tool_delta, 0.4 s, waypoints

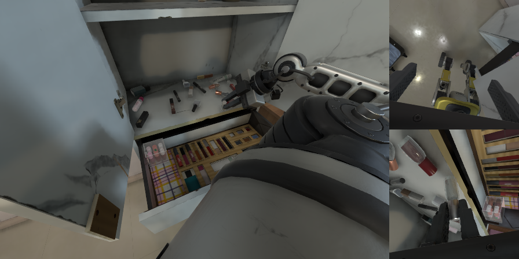R 116 283 419, -56 75 36, 14 51 -85, 16. L -371 44 13, 1 100 1, 57 -2 82, 110. Base. Head -50 45. Camera 1314, 0 71 71, 100 0 0

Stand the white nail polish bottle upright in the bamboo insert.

R570532525496503570494 L500500500 B500500500 E501500
